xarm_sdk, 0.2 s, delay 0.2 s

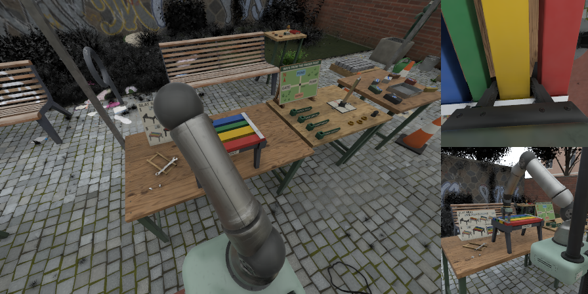R 583 31 235, 0 2 -100, -100 1 0, 66. Camera 6 121 862, 62 -25 -75, -37 -93 0
arm.set_servo_cartesian([582.6, 31.4, 235.4, 179.9, 0.9, -90.8])
arm.set_gripper_position(508)

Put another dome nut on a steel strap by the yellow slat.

arm.set_servo_cartesian([581.7, 39.7, 295.3, 180.1, -0.8, -87.0])
arm.set_gripper_position(222)
